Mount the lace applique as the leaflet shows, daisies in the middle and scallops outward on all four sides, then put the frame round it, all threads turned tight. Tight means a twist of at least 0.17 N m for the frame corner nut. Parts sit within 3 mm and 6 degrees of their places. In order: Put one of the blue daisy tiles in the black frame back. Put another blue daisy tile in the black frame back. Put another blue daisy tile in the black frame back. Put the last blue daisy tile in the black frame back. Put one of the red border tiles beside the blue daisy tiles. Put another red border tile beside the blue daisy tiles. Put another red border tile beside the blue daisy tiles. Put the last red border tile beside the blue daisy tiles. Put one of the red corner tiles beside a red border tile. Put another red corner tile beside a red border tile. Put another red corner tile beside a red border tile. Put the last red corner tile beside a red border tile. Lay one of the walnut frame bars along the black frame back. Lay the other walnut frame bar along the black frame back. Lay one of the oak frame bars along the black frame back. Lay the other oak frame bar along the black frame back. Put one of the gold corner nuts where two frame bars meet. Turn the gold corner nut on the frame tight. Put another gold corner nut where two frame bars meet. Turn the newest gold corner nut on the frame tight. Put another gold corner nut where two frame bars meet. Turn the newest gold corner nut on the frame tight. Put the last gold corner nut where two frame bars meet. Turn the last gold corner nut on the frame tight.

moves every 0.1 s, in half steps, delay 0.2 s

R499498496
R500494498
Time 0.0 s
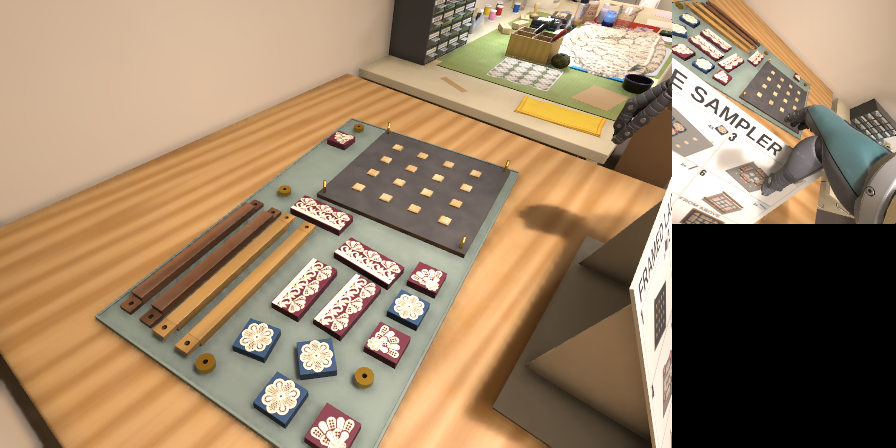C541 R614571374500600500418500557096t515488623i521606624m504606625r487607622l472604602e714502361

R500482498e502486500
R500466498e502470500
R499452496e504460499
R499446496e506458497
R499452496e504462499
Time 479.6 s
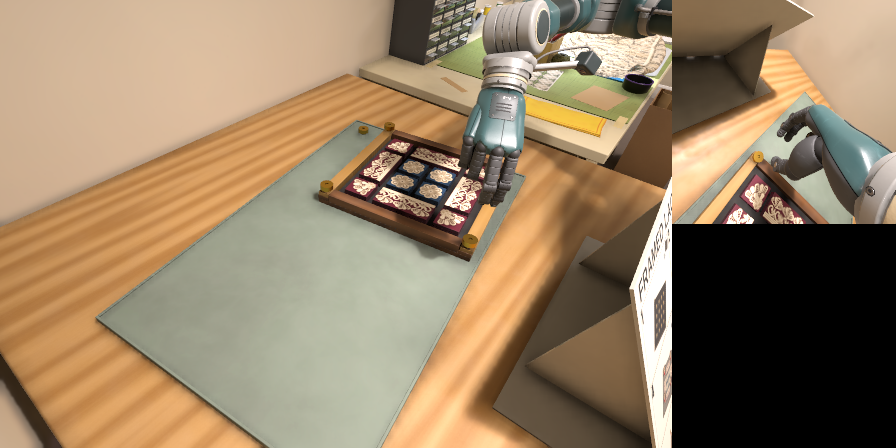C541 R559591376499600496473496404032t515523624i524570626m507570626r490541566l478540559e621546459

B489518449
B487521441
B487522441
R500500498 B489518449
B493513463
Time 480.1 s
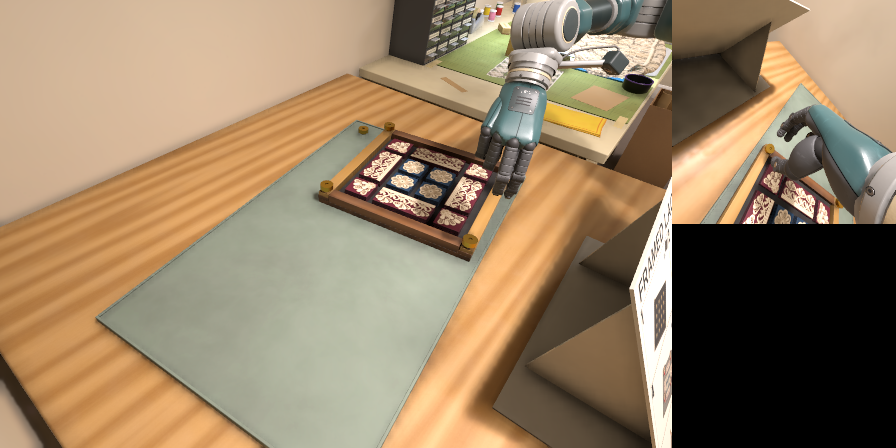C541 R569591382498600496456496410032t515523624i524570626m507570626r490541566l478540559e644546453

B497506483
hold
hold
hold
hold
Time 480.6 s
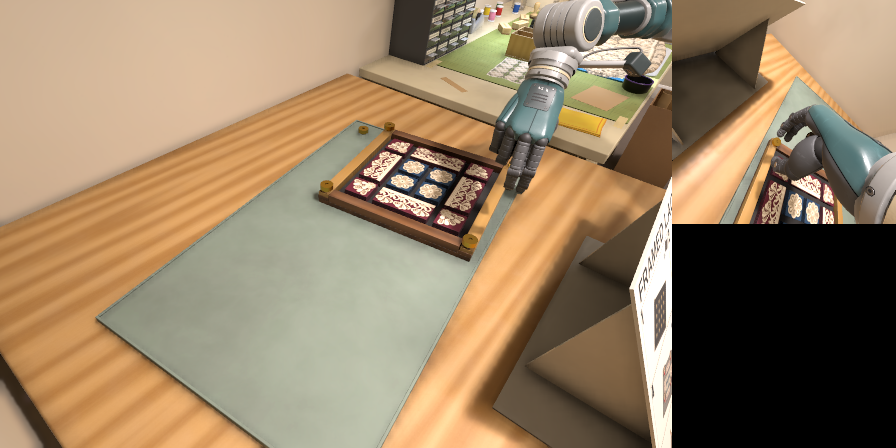C541 R572592384498600496450496413032t515523624i524570626m507570626r490541566l478540559e653546450

hold
hold
hold
R488500520500506500500
R476500544500514500500
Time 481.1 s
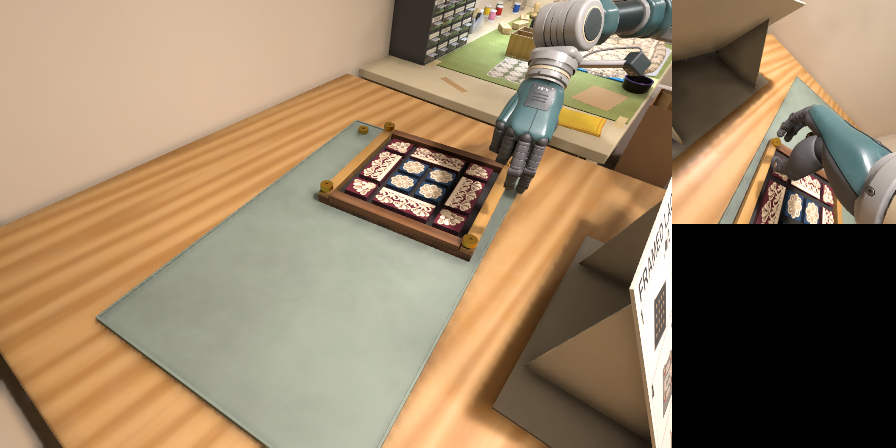C541 R573591384498600497450496413032t515523624i524570626m507570626r490541566l478540559e653546450

R462498566500524500500
R453498583500534500500
R444500598500546500500e510490503
R442500607502556500500
R438498609502562500500
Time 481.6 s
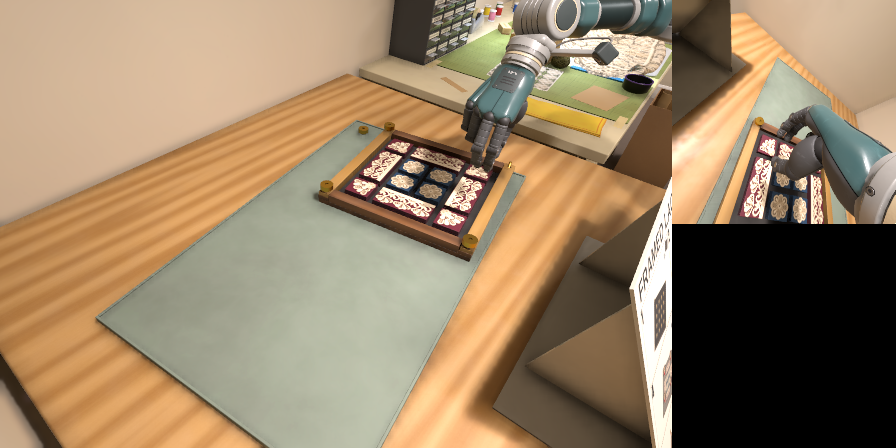C541 R562592403497600496429496429032t515523624i524570626m507570626r490541566l478540559e655546450

R438498609500568502500
R438498609502572502500
R438498609502574500500e473486495
R436500607502574500500e457482492
R436504607502574502500
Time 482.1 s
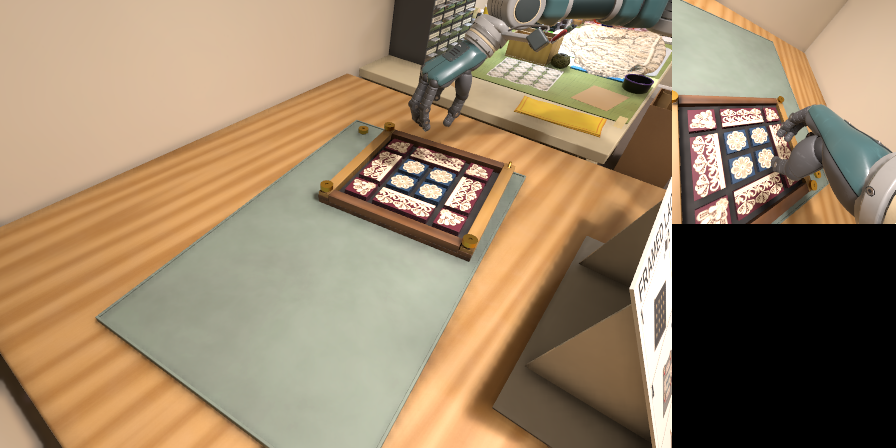C541 R545592434497600499401496485032t515523624i524570626m507570626r490541566l478540559e651543450

R438512607502572502500
R438520607502568502500
R441534603502564500500
R444546594502560500500
R455562573502550500500e411526449
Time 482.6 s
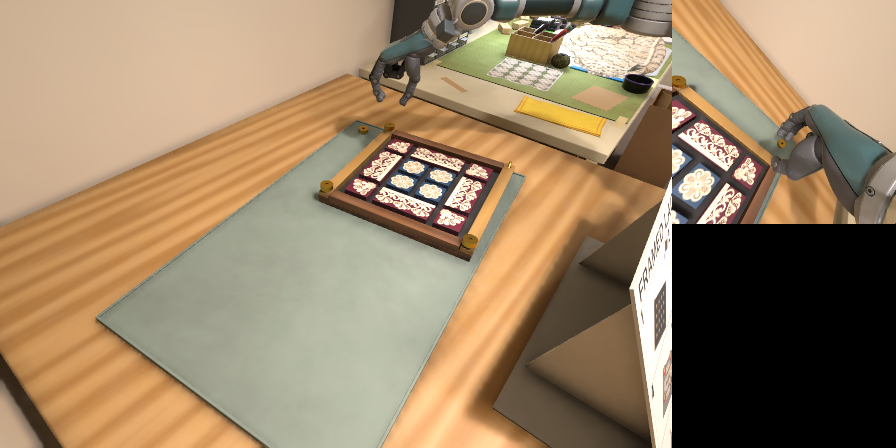C541 R527596463496600501412496547032t515523624i524570626m507570626r490541566l478540559e634543444

R468570551502538502500e423532452
R484566528504528501500
R493556511504520499500
R496534501502510500500
R497516496
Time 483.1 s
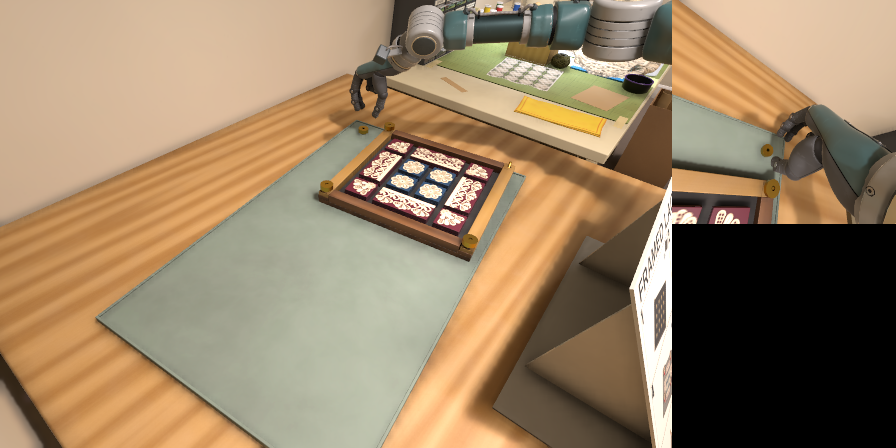C541 R520613477497600503432496573032t515523624i524570626m507570626r490541566l478540559e617551433

R501504496
hold
hold
hold
hold
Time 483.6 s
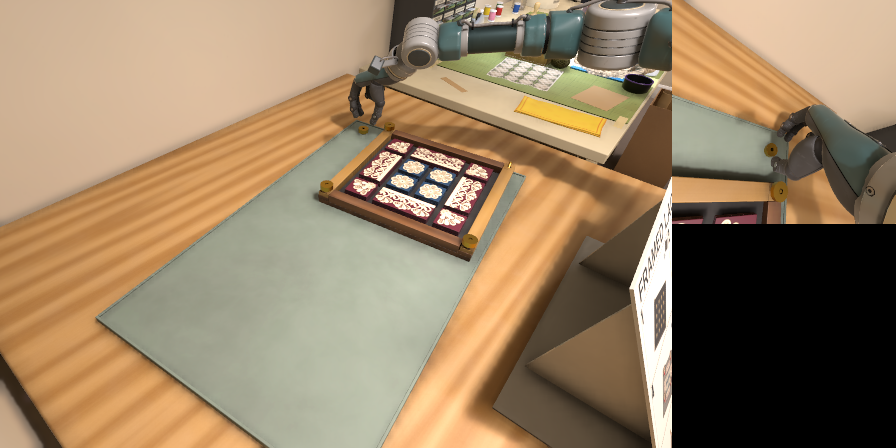C541 R519615477497600503433496574032t515523624i524570626m507570626r490541566l478540559e616552432

hold
R501496496
R501496494
hold
hold
R502498498
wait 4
R499514496
R497530496
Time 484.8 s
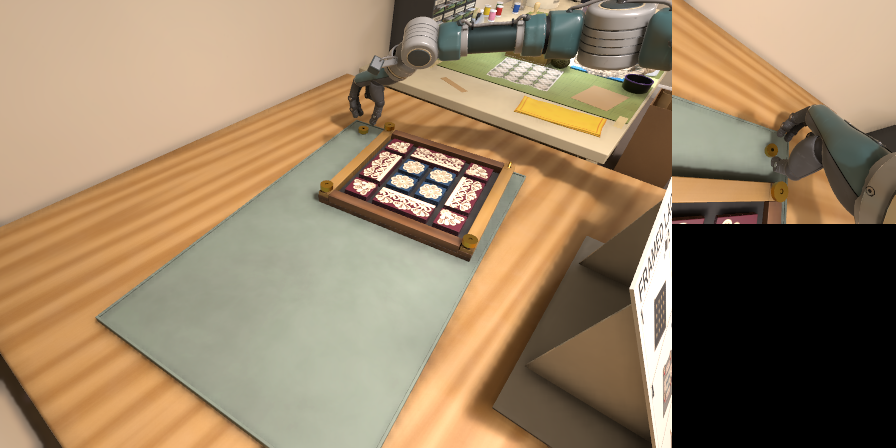C541 R519615477497600503433496574032t515523624i524570626m507570626r490541566l478540559e616552432

R499534496
R501524496
R504518497
R501510496
R501504496
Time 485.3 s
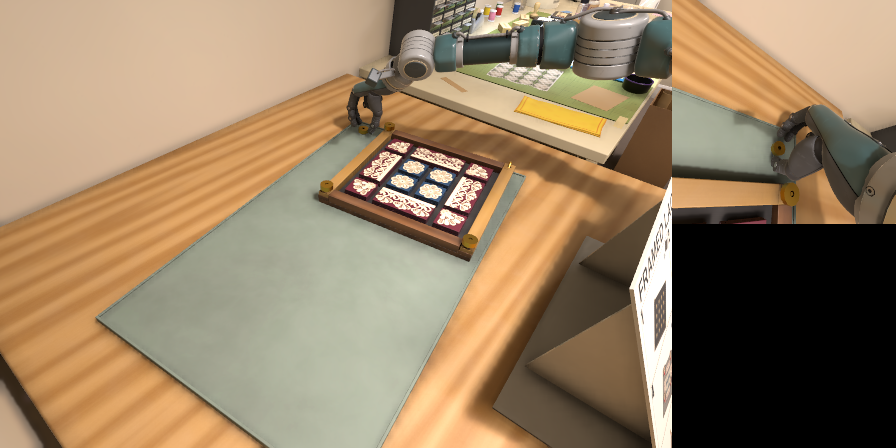C541 R519622477497600503433496574032t515523624i524570626m507570626r490541566l478540559e614556429

hold
hold
Rt500503500i500496500m500496500
Rt500505500i500494500m500494500
Ri500494500m500494500
Rt500505500i500494500m500494500
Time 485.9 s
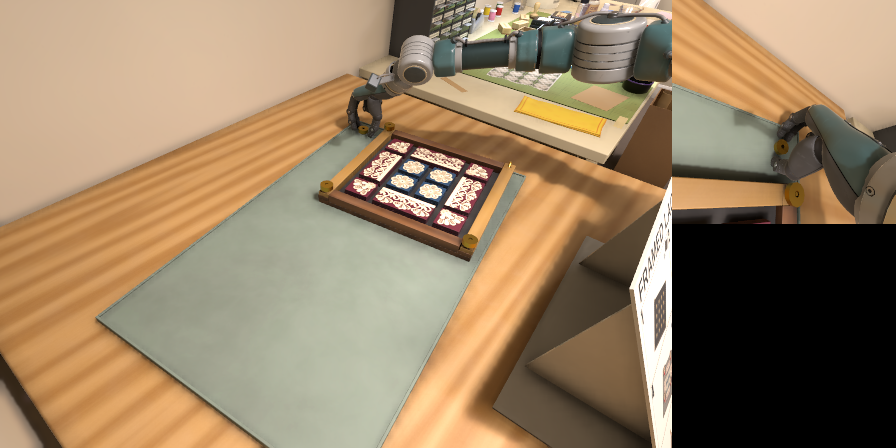C541 R519623477497600503433496574029t515524624i524568626m507568626r490541566l478540559e614557429

Rt500505500i500494500m500494500
Rt500505500i500493500m500494500
Rt500500499m500500499
Rt501506498i500497498m500497498
Rt501512497i499497498m499495497r500500498l501500498
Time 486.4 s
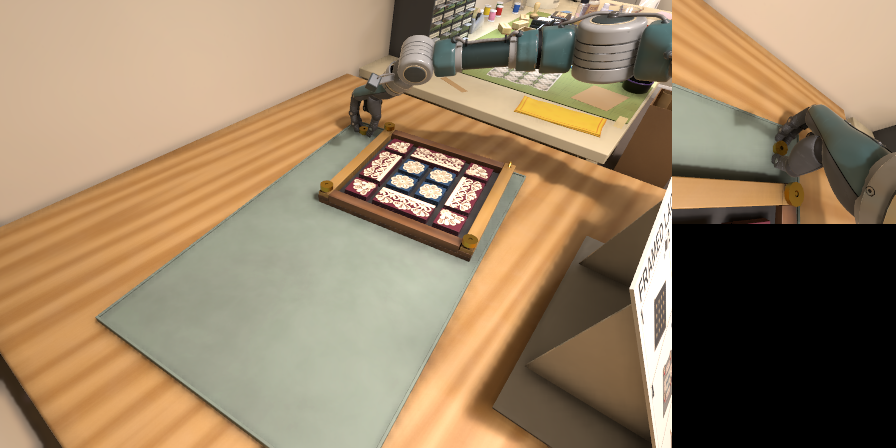C541 R519623477497600503433496574018t515527625i524559626m507561627r490541566l478540559e614556429

R501498496r500500497
Rt501511498l501500497
Rt501510498r500500497
Rr500500497l500500498
hold
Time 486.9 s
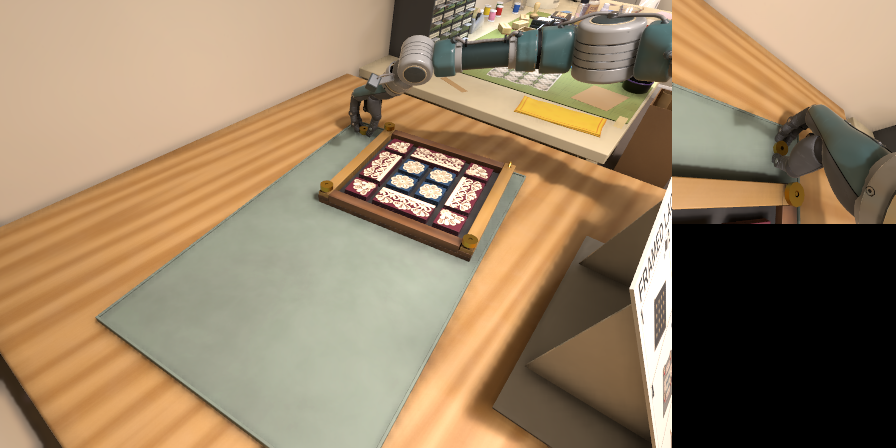C541 R519623477497600503433496574017t515528624i524559626m506561625r490540563l479540557e613557429

R501494496i499496499r500500497l500501498
R501476496l500501498
R505454495500494502500r499501497l500501498
R519434487500472502500l500501498e548466546
R540428479500450500500
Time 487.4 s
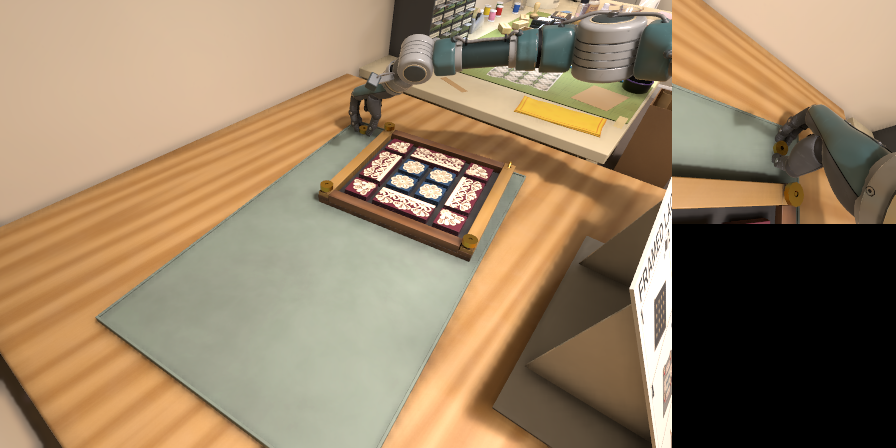C541 R519620476497600503432496573017t515528625i523560626m506561625r491540559l479541553e616554431

R558444468500434500500t500511497i499495498r500501499l500501499
R569466459500424500500t500512497i499494498m500494498
R573486454500420500500t500513497r500501499
R569494457498420500500r500501499
R565500459498420500500e546520512
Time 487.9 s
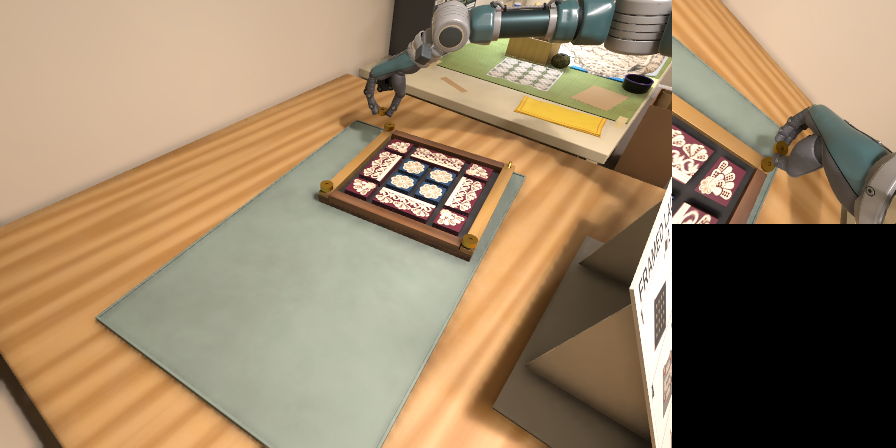C541 R530607471496600502407496536016t515529625i523559625m506561625r490542557l478542551e635550444

R561500462498420500500
R559500462498420500500
R558500462498420500500
R558500462500420500500
R558500462500418500500e485504496
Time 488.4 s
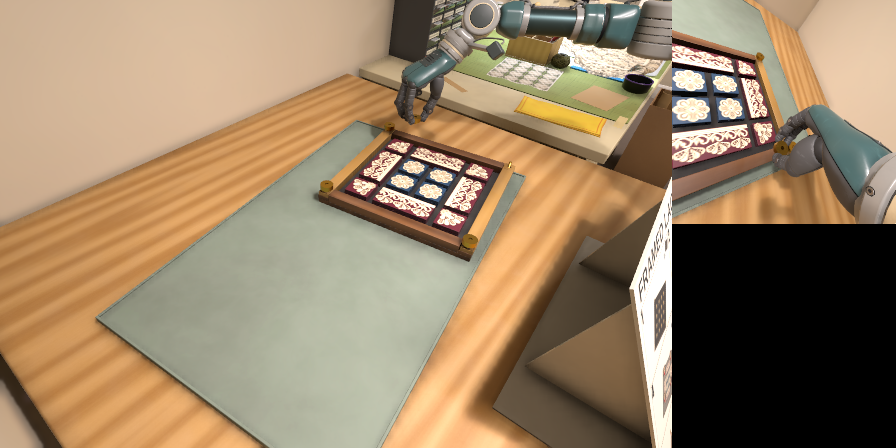C541 R549607460496600499410496458016t514529625i523559626m506562626r490543556l478542551e649555448

R559500462498418500500e483502494
R559498462498420498500e477498495
R561500460500420498500
R561500460500420500500
R565500457500420498500
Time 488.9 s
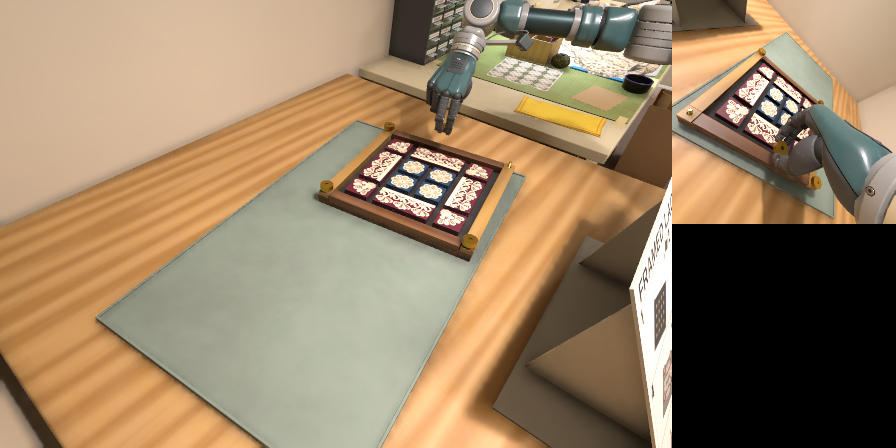C541 R564607451498600497461496408016t514529625i523559626m506562626r490543556l478542551e647555447

R571500454500420498500
R575500454500422498500e513496504
R577502454498428498500e521492507
R563504459498442498500
R546508470500458498500
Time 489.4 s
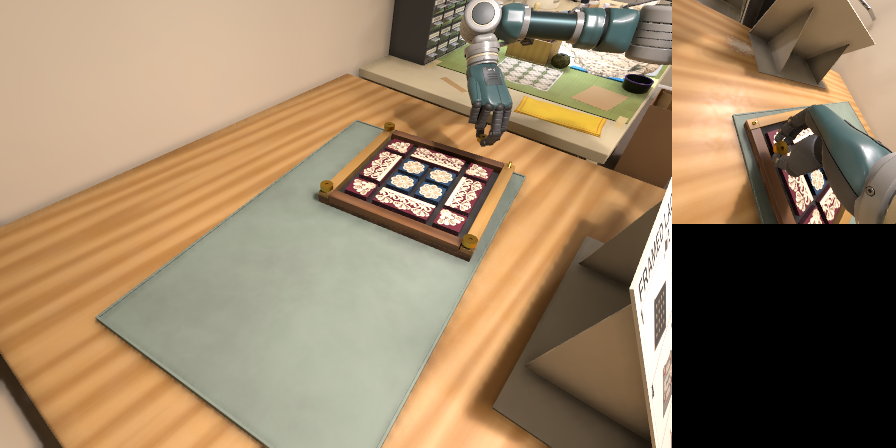C541 R583607440500600497532497405016t514529625i523559626m506562626r490543556l478542551e650555448

R528508480500476498500e506490503
R515504488e506484503
hold
hold
hold
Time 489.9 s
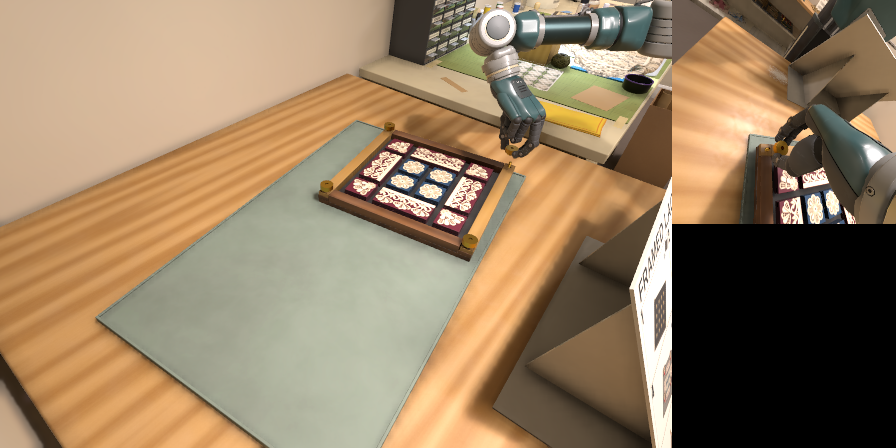C541 R592608435502600496556496417016t514529625i523559626m506562626r490543556l478542551e653553449

hold
hold
R500500498
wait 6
R502500500t502517494i499492497m500491496
R504504499502500502500t502518494
R506508499503500504500i499491497
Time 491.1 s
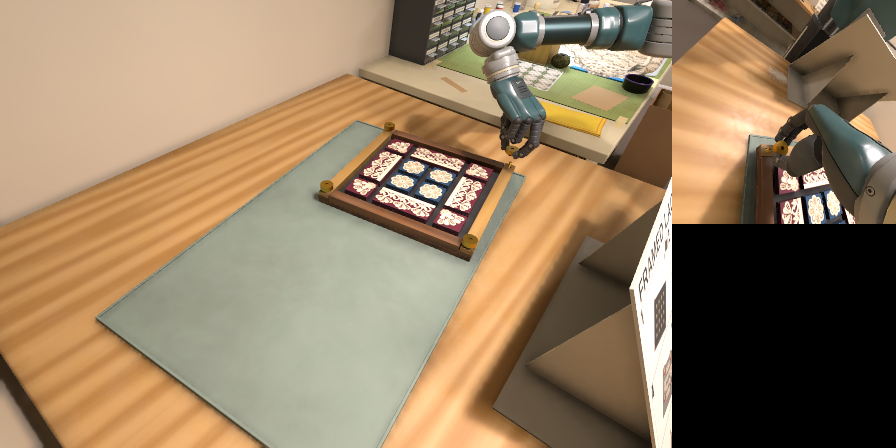C541 R592609435502600496556495417016t514529625i523559626m506562626r490543556l478542551e653553449

R508508497501500504500
R508508497501500504500
R506510497501500504500
R504510497
R502508498
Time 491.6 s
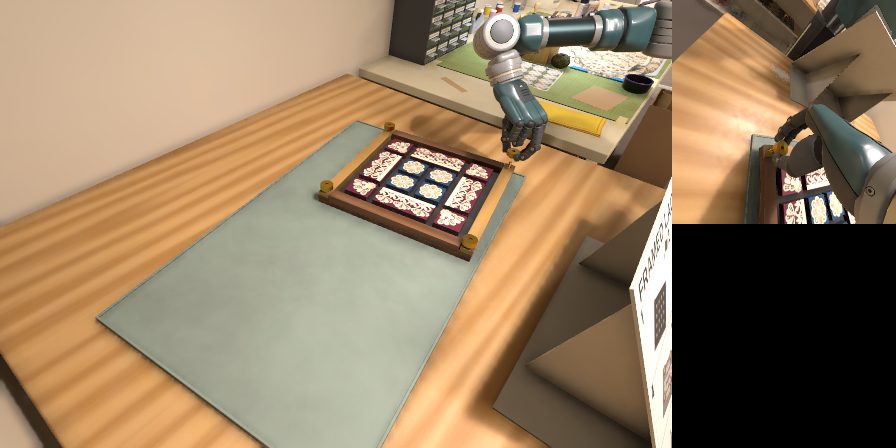C541 R593611435499600497556498417015t515529624i524559625m507562626r490543556l478542551e656554449

R502508498
R502508498
R502508498
R500510498
R500510498
